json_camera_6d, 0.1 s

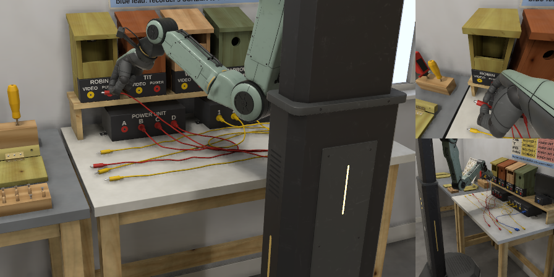R -285 -130 1581, -48 88 8, -30 -25 92, 0, tips 22 42 129, 25 67 131, 8 54 76, -14 52 68. Base. Camera 630, 1 -93 -36
{"arm": {"position": [-0.285, -0.130, 1.581], "rotation": [-0.828, -0.414, -0.380, -0.298, -0.250, 0.921], "gripper": 0.000, "thumb": [0.022, 0.042, 0.129], "index": [0.025, 0.067, 0.131], "middle": [0.008, 0.054, 0.076], "ring": [-0.014, 0.052, 0.068]}, "base": [0.000, 0.000, 0.000]}

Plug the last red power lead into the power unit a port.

{"arm": {"position": [-0.284, -0.126, 1.582], "rotation": [-0.848, -0.449, -0.283, -0.174, -0.268, 0.948], "gripper": 0.000, "thumb": [0.023, 0.047, 0.127], "index": [0.026, 0.062, 0.128], "middle": [0.008, 0.054, 0.075], "ring": [-0.014, 0.052, 0.068]}, "base": [0.000, 0.000, 0.000]}
